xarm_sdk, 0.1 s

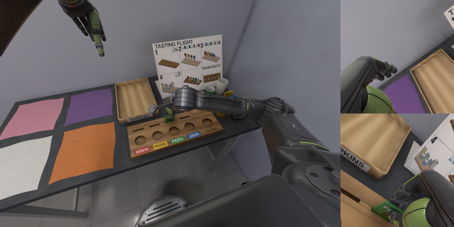R 467 -144 74, 1 -1 -100, 100 1 1, 1, tips 15 39 124, 23 54 126, 6 55 125, -10 43 56, -22 42 51. L 588 52 372, 0 0 -100, -100 0 0, 96, tips 15 12 123, 21 -106 124, 4 -106 125, -13 -107 122, -28 -104 102. Base. Head -18 50. Camera 97 -25 551, 61 -20 -77, -31 -95 0
right.set_servo_cartesian([467.1, -143.8, 74.5, 179.6, 0.5, 90.6])
right.set_gripper_position(6)
right.move_thumb(14.8, 38.8, 123.7)
right.move_index(22.9, 54.4, 125.7)
right.move_middle(6.3, 54.5, 125.1)
right.move_ring(-10.2, 42.9, 56.1)
right.move_little(-21.9, 41.6, 50.9)
left.set_servo_cartesian([587.7, 51.8, 371.9, 179.9, 0.1, -90.0])
left.set_gripper_position(850)
left.move_thumb(15.1, 12.0, 123.1)
left.move_index(21.1, -105.6, 124.2)
left.move_middle(4.0, -106.2, 125.3)
left.move_ring(-12.5, -106.9, 121.5)
left.move_little(-28.1, -104.4, 102.2)
base.move(0.0, 0.0, 0.0)
head.move(-18.0, 49.9)

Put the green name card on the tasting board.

right.set_servo_cartesian([466.5, -143.8, 73.1, 179.7, 0.6, 90.7])
right.set_gripper_position(42)
right.move_thumb(14.8, 35.8, 123.7)
right.move_index(22.9, 57.4, 125.7)
right.move_middle(6.3, 57.5, 125.1)
right.move_ring(-10.6, 42.4, 55.7)
right.move_little(-21.5, 41.6, 50.8)
left.set_servo_cartesian([587.7, 51.5, 372.0, 179.9, 0.1, -90.0])
base.move(0.0, 0.1, 0.0)
